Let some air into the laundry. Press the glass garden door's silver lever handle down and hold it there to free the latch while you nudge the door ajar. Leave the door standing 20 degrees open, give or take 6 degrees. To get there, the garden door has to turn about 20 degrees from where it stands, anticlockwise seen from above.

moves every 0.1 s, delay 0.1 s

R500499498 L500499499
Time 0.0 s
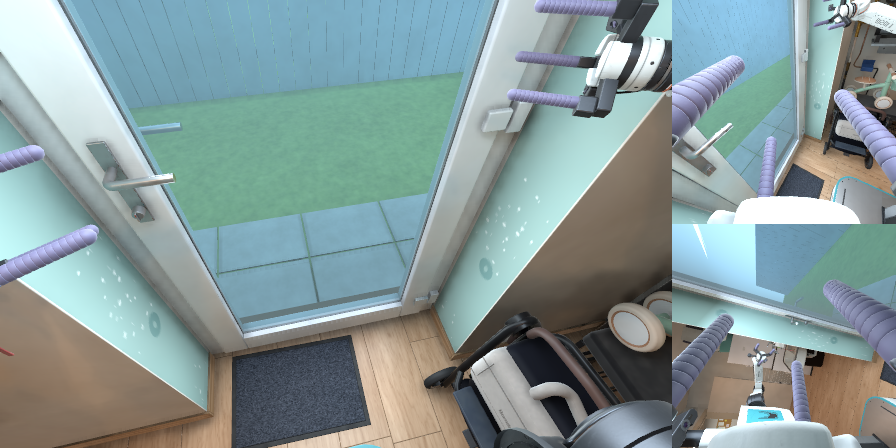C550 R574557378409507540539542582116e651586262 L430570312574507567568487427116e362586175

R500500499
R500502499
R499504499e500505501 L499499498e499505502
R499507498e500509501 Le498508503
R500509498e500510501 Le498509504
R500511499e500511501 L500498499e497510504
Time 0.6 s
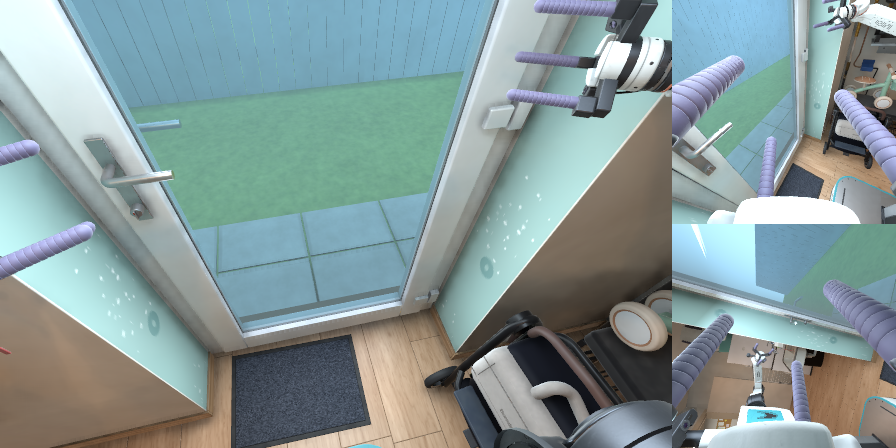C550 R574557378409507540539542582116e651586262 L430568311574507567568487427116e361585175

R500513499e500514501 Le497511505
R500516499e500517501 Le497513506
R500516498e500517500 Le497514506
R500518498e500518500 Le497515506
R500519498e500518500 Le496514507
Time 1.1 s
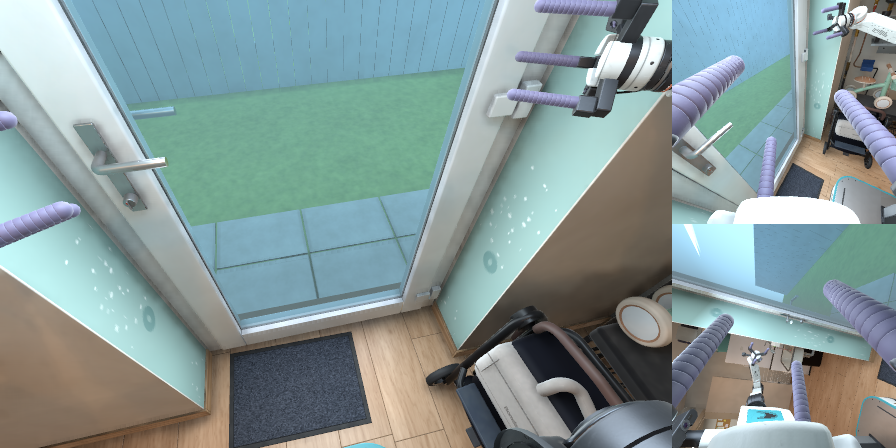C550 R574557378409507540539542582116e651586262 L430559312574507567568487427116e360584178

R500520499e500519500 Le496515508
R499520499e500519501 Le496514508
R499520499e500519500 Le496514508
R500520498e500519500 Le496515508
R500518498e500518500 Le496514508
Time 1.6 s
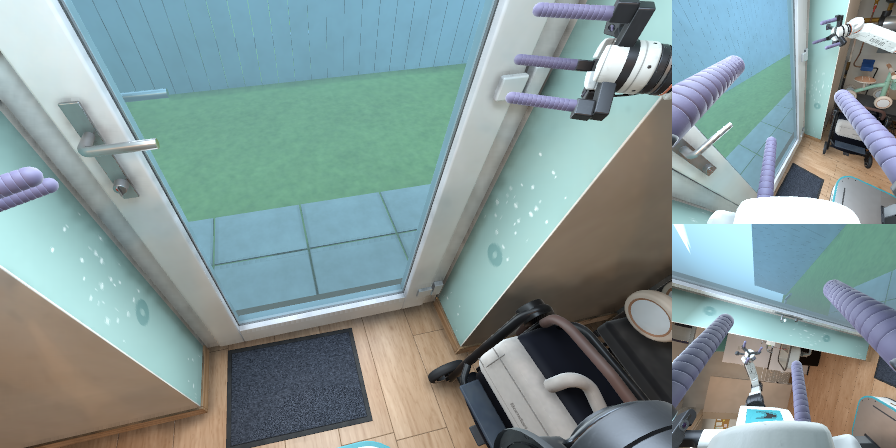C550 R574559378409507540539542582116e651587262 L430549312574507567568487427116e358581181

R500517499e500518501 Le496514509
R499516499e500518502 Le496515510
R499515499e500518502 Le496515510
R500513498e500516501 Le496513509
R501510498e500512501 Le497510507
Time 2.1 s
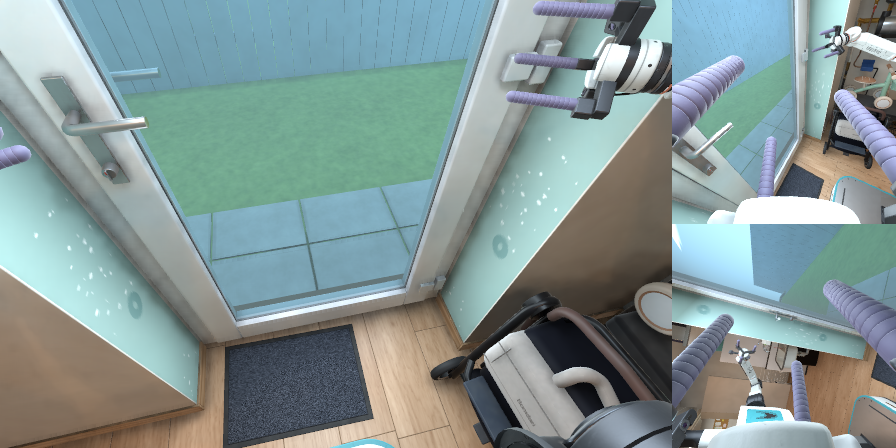C550 R574558378409507540539542582116e651586262 L430538312574507567567487427116e356579186

R500508499e500507501 L500500498
R500506499e500505500
Re500503500 L500500499
hold
R499500499
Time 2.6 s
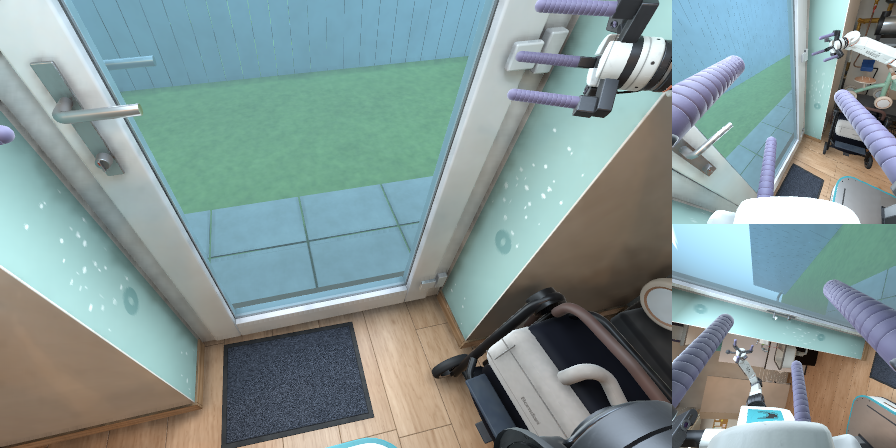C550 R574557378409507540539542582116e651586262 L430533312574507567567487427116e355577188

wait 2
R500499498
hold
L501501499501501501500
L502502501501501503500
L503503503502502505500
L505504504503503507500
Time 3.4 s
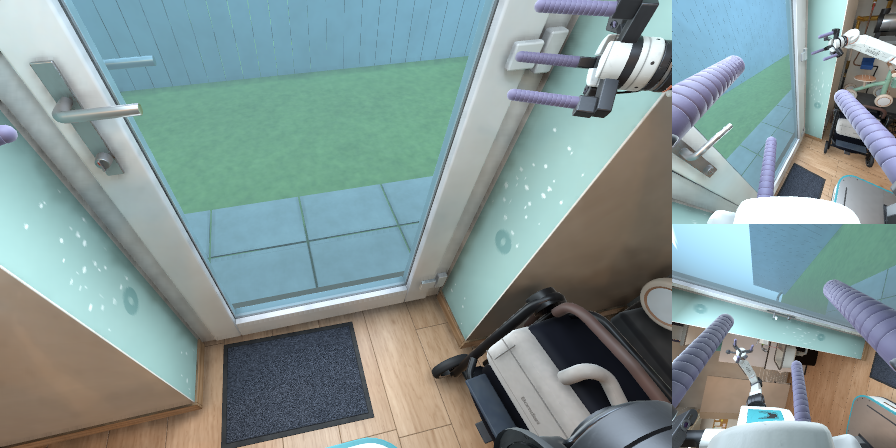C550 R574557378409507540539542582116e651586262 L431533312574508567567489427116e355577189

L507506505503504509500
L508508506504504511500
L509509507505505513500
L509510508505506515500
L509512509505506516500
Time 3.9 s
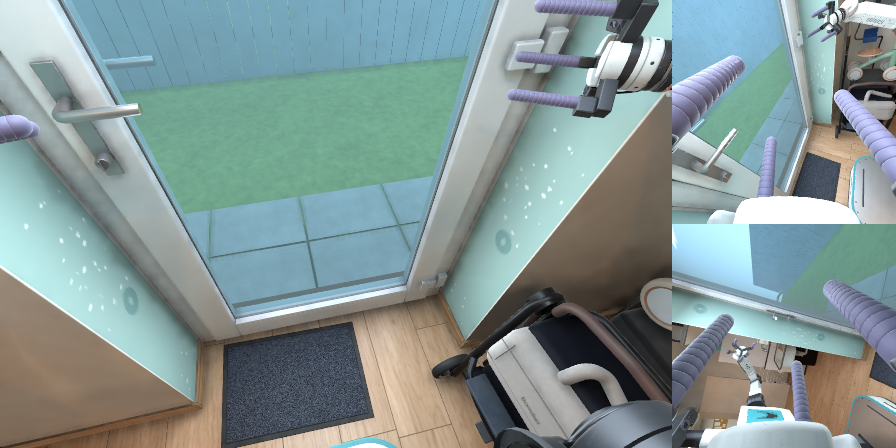C550 R574557378409507540539542582116e651586262 L435538316577518562561507421116e353574197

L510514510506507518500
L509514511507507519500
Re501499501 L508515512507508520500e498482526
L507517513506508522500e500477525
L506519514507510526500e502471529
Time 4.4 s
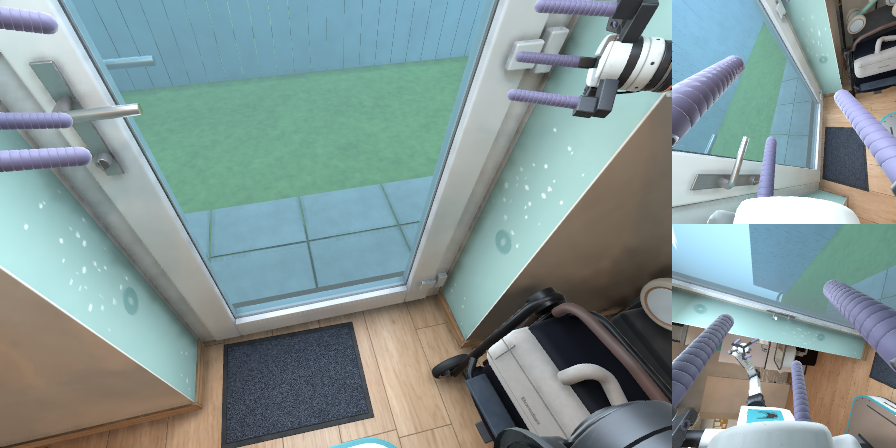C550 R574558378409507540539542582116e651586262 L440545322576536555544533417116e351568210

L504521517508511530500e503469530
L501519516507510528500e505470526
L498516514506508525500e506473521
L495513512506508524500e508472519
L492511511505508523500e509473517
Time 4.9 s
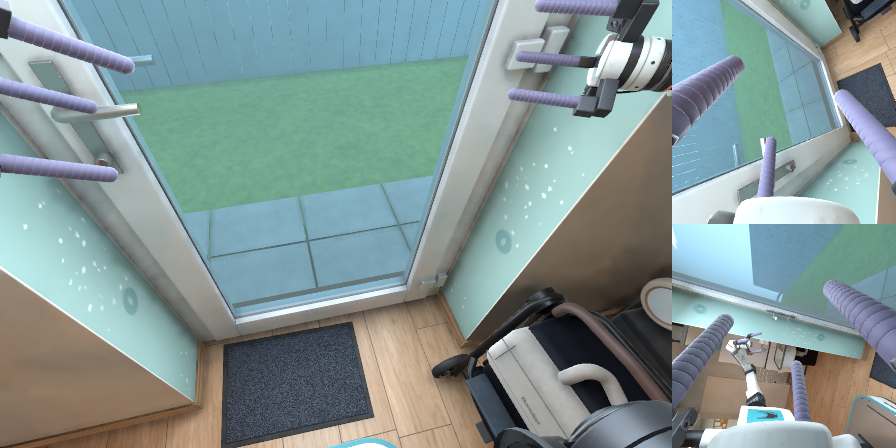C550 R574557378409507540539542582116e651586262 L441555330561563548506557418116e353553223

L489509512504507523500e510473515
L488507511504506522500e511474514
L487505510504506521500e511476512
L486503509503506520500e511477510
L486501508502505518500e512478508
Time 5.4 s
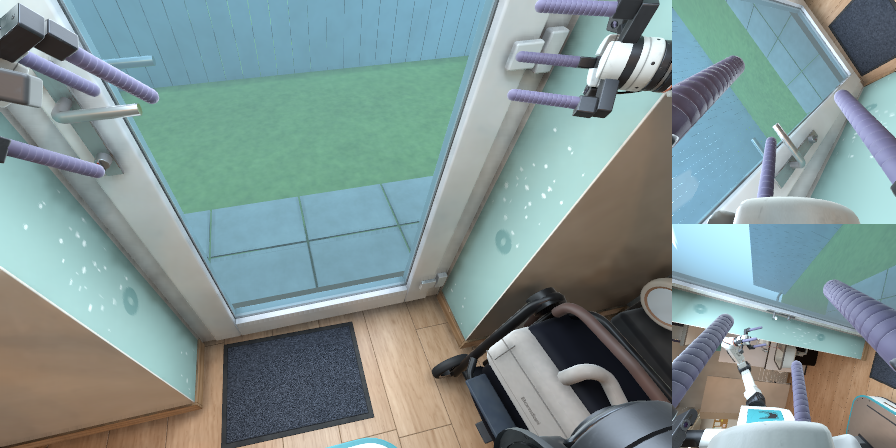C550 R574557378409507540539542582116e651586262 L436560337537580547469558425116e358539230

L486499506501503516500e511481507
L487498505501503514500e509484505
L489498503501503511500e508487504
L491498502501502509500e506490503
L493498501501501506500e505492503
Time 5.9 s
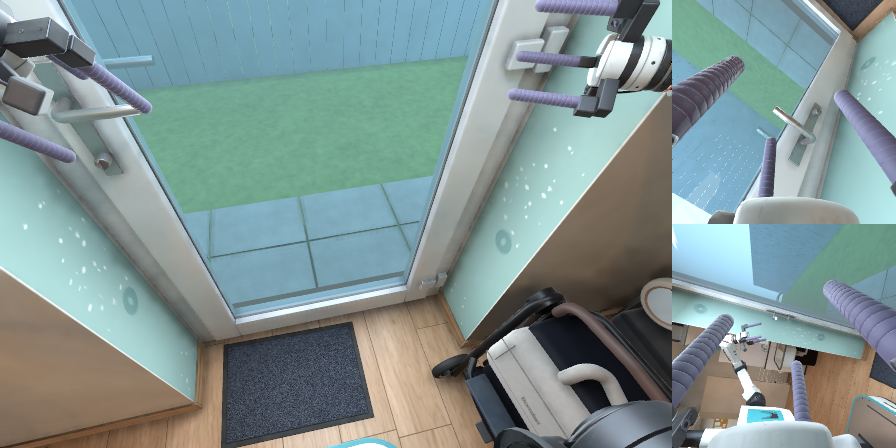C550 R574557378409507540539542582116e651586262 L429560341517587547448548429116e363529233

L496498500500500503500e503495502
hold
hold
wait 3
L499499497
hold
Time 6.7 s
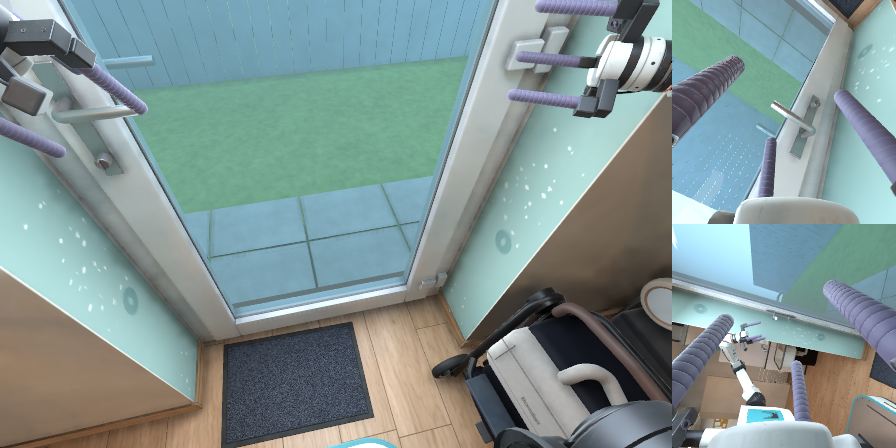C550 R574557378409507540539542582116e651586262 L427560342512587547445545430116e364527234

hold
hold
L491504512499503507460
L482508525497506515460
L480512532496506517460e517487532
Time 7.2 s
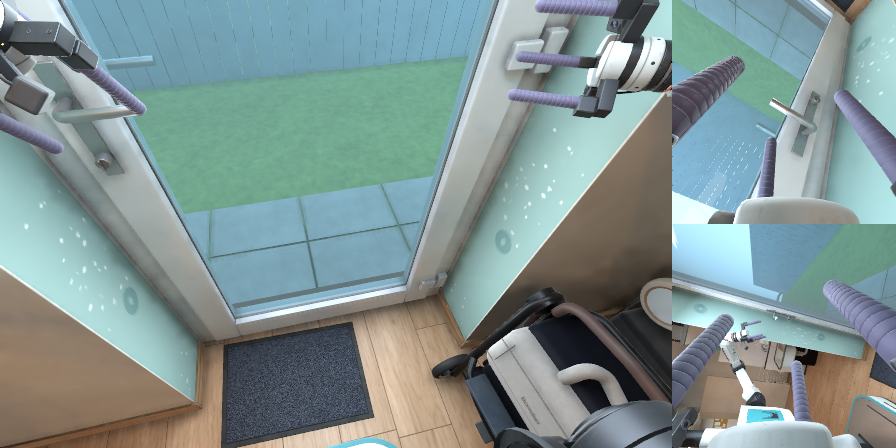C550 R574557378409507540539542582116e651587262 L424561346506589546439540431116e366526236

L480512533496506517460e517491533
L481511529497505515470e516494529
L484511524498504512500e513497524
L488517519e506503519
L492525514e500509514
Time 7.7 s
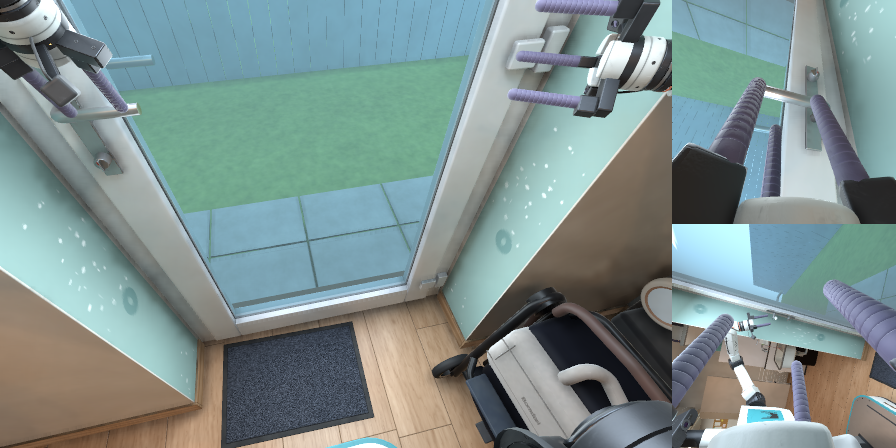C550 R574557377409507540539542582116e651587261 L415568362487591540425517436062e374521250

L494529512501500501500e497512512
L495528511501500501488
L496521508
L497514505
L499506502
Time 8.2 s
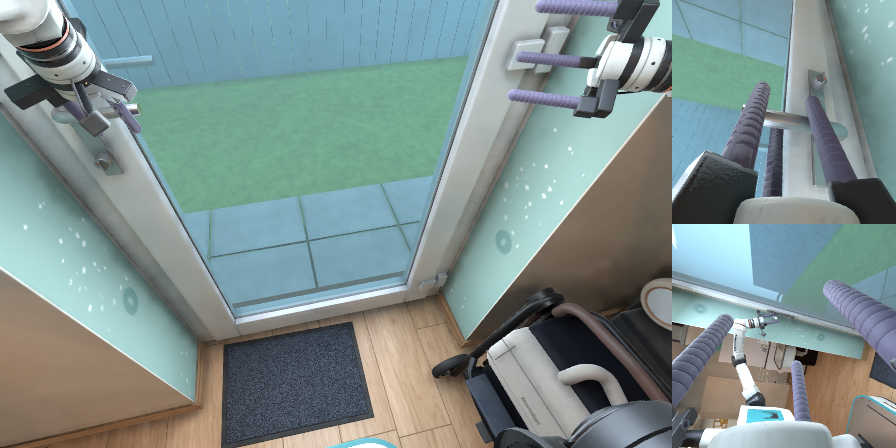C551 R574557377409507540539542582116e651587261 L412582368485590540425516436050e374526256

hold
L499499498
L499499498500500499460
L499500499500500499460
L499500499500500500460
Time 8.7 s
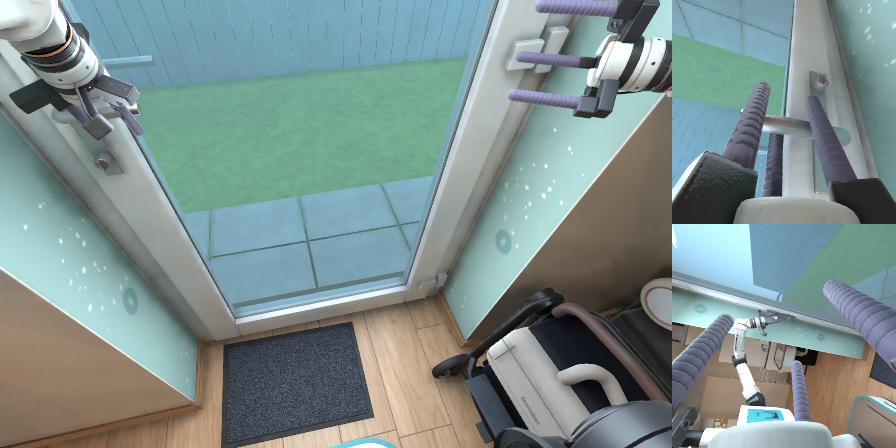C550 R574557377409507540539542582116e651587261 L412583369486590540425517436050e373527257

L499499499500500500460
L499498499501500500490
L499499499501500500490
L499499499500500500490
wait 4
L497505499499502504500
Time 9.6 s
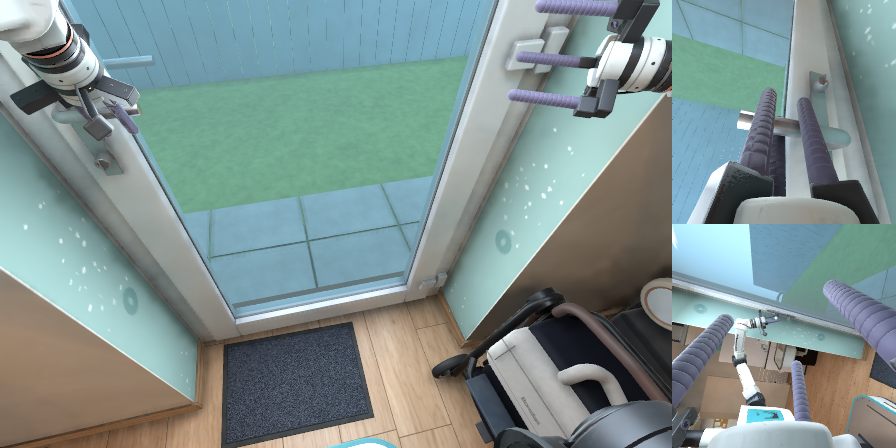C550 R574557377409507540539542582116e651587261 L412583369486590540425517436030e373527257

L495512498498505508500
L493518498496507511500e503504510
L490521497495509512500e503506511
L487522497495509512500e503505509
L486520496494509512500e503505509
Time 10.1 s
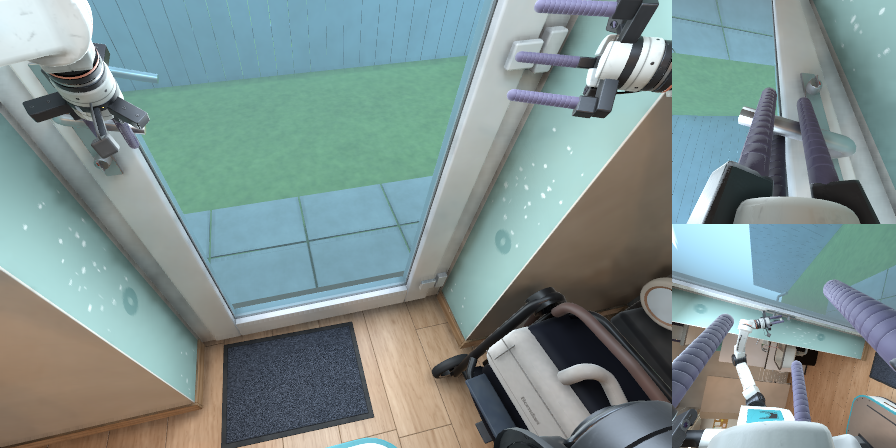C550 R574557378409507540539542582116e650586262 L409590369473589537419500442030e375526260

L486517496493507509500
L488513497495506506500
L491510497496505503500
L494507495
L497506489498501499500
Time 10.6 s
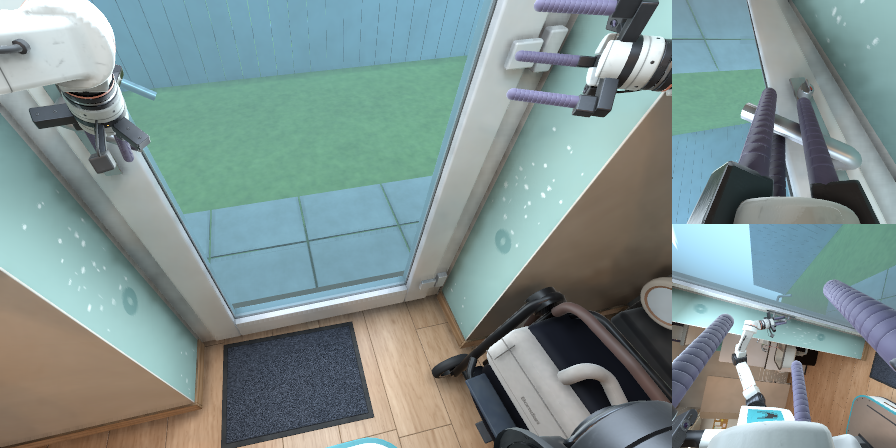C550 R573557378409507540539542582116e650586262 L406595367464587534416486448030e376527263

L501505480498500498500
L505505468497498498500e494499489
L508505460497496498500e494497487
R499497497 L512505454497495497500e495494484
R499498498 L513505452497495497500e496492483
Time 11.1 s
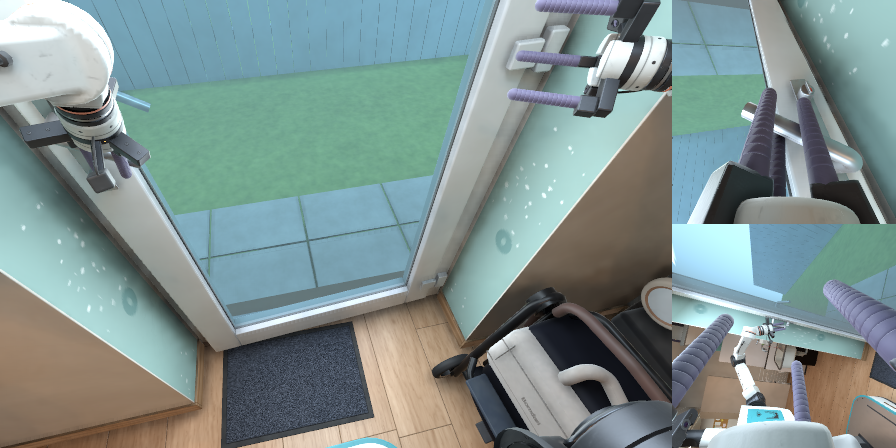C551 R574557377409507540539542582116e650587261 L410595354464588531419487442030e375524257

L514506452497495497500e499491484
L515506454496495497500e500491485
L516506454496494497500e501491486
L517506454497494497500e503490486
R498498498 L518506455497494496500e504490487
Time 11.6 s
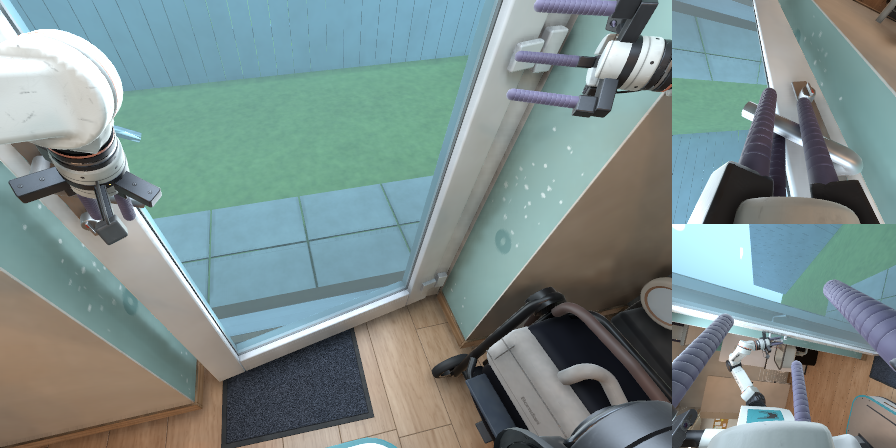C550 R574557378409507540539542582116e650586262 L420595330464590524427489432030e375517246

L520506456497494496500e505490489
L521503461499494494500e503492488
L523500466501494491500e499495485
L523496473503494489500e495500484
L522493480505494488500e492504484
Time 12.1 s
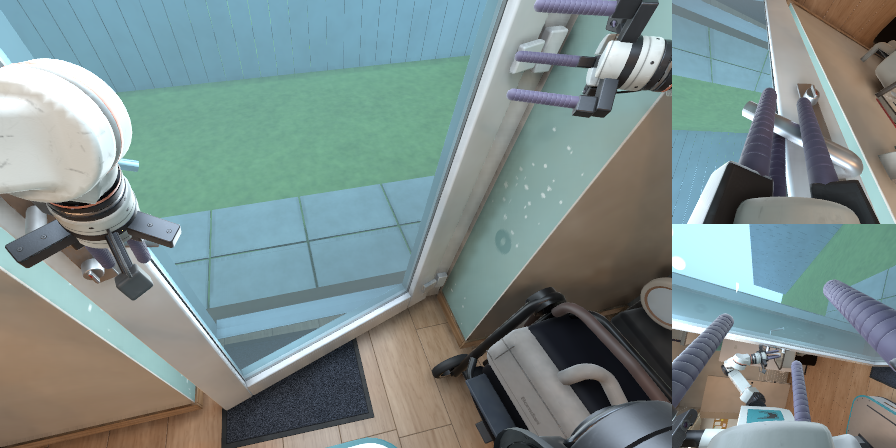C550 R573557378409507540539542582116e650586262 L433594310470593522436497424030e377511238

L518491487506495488500e487511488
L514489493506496488500e482518492
L509487499506496488500e482521491
L505487503507497489500e481524492
R499499499 L503487504507498490500e481526494
